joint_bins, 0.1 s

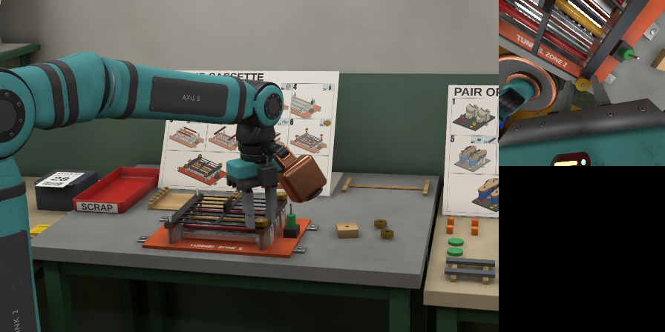R joints 8 -4 109 0 75 109, 600 -79 69, 1 0 -100, 89 -46 1, 34. Camera -598 -880 598, 79 54 -28, 55 -83 -4

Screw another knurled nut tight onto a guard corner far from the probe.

128 128 125 128 132 125 80
